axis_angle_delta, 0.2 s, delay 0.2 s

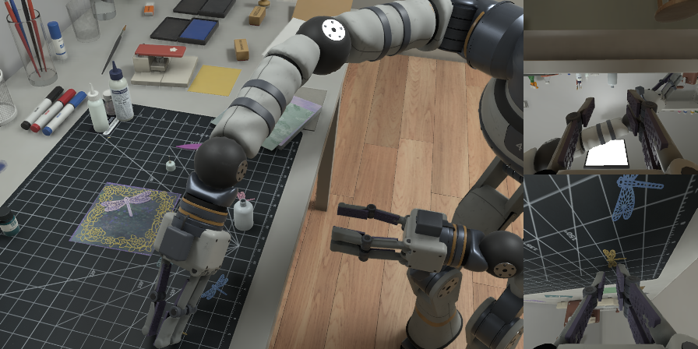R 739 -96 31, 64 29 -71, -37 93 4, 18. L 426 -78 41, 63 -78 0, 78 63 0, 52. Camera 856 292 648, -44 -60 -67, -81 59 0

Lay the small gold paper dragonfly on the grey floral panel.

right position: 0.4 -0.8 -0.1; rotation: -0.05 -0.11 -0.99 2.9; gripper: 1.8
left position: 0.0 0.0 0.0
